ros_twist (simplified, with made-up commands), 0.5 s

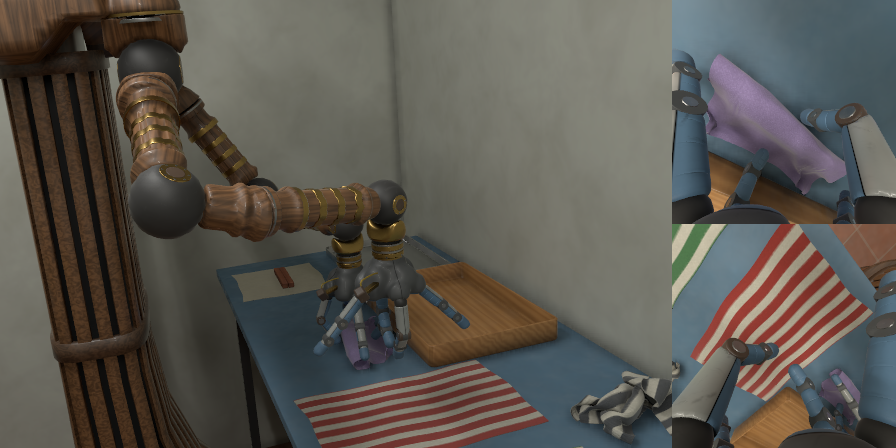R 462 -507 148, 0 0 -100, 0 100 0, 28, tips 0 -24 179, 146 0 158, 0 23 179, -146 0 157. L 470 -177 27, 0 0 -100, -99 12 0, 73, tips 0 45 179, 142 0 161, 0 -47 179, -146 0 158. Base. Camera 98 -1669 725, 22 94 -26, 97 -25 -8

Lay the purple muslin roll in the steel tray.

right_twist: {linear: {x: 0.000, y: 0.000, z: 0.000}, angular: {x: 0.00, y: 0.00, z: 0.00}}
right_gripper: {position: 0.028}
right_thumb: {thumb_x: 0.000, thumb_y: 0.000, thumb_z: 0.000}
right_index: {index_x: 0.000, index_y: 0.000, index_z: 0.000}
right_middle: {middle_x: 0.000, middle_y: 0.000, middle_z: 0.000}
right_ring: {ring_x: 0.000, ring_y: 0.000, ring_z: 0.000}
left_twist: {linear: {x: -0.012, y: 0.001, z: -0.001}, angular: {x: 0.00, y: 0.00, z: 0.00}}
left_gripper: {position: 0.058}
left_thumb: {thumb_x: 0.000, thumb_y: -0.004, thumb_z: -0.002}
left_index: {index_x: -0.002, index_y: 0.000, index_z: 0.002}
left_middle: {middle_x: 0.000, middle_y: 0.007, middle_z: 0.000}
left_ring: {ring_x: 0.000, ring_y: 0.000, ring_z: 0.000}
cmd_vel: {linear: {x: 0.000, y: 0.000}, angular: {z: 0.000}}
